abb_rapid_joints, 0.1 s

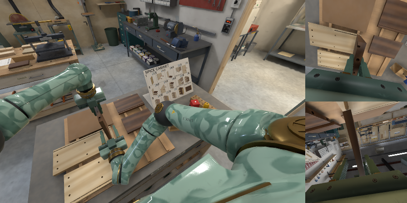R joints 63 0 -130 84 25 -129 -5, 468 -4 1040, 100 -1 1, 1 100 0, 50. L joints 83 -1 -90 48 116 -103 82, 545 6 1110, -1 0 -100, 1 -100 0, 16. Torso joints 512. Base. Head -30 45. Camera 93 -41 1552, 61 -35 -71, -50 -87 0
T_ROB_R: MoveAbsJ [62.9,0.0,-129.8,83.9,24.5,-129.1,-5.1], vmax, fine, tool0;
T_ROB_R: g_MoveTo 50.4;
T_ROB_L: MoveAbsJ [83.2,-1.3,-89.7,47.9,115.8,-102.5,81.8], vmax, fine, tool0;
T_ROB_L: g_MoveTo 15.6;
Set_torso [511.6];
Set_base [0.0,0.0,0.0];
Set_head [-30.1,45.0];

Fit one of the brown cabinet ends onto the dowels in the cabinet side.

T_ROB_R: MoveAbsJ [62.9,-0.1,-129.9,83.7,24.5,-129.0,-5.1], vmax, fine, tool0;
T_ROB_L: MoveAbsJ [83.1,-1.5,-89.6,47.6,115.7,-102.5,81.7], vmax, fine, tool0;
T_ROB_L: g_MoveTo 0.0;
Set_head [-29.9,45.0];
